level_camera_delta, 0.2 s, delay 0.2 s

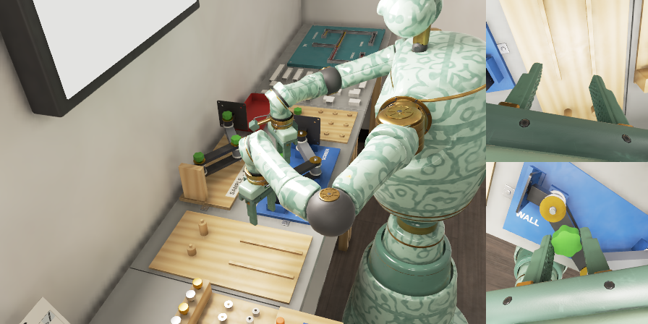R 54 861 1187, 1 100 1, -37 -1 93, 33. L -19 849 924, 0 100 1, -70 1 -71, 60. Base. Camera 1018, -5 59 81, 100 8 0

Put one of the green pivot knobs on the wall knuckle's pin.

R498514474500487500467 L500500500 B500500500
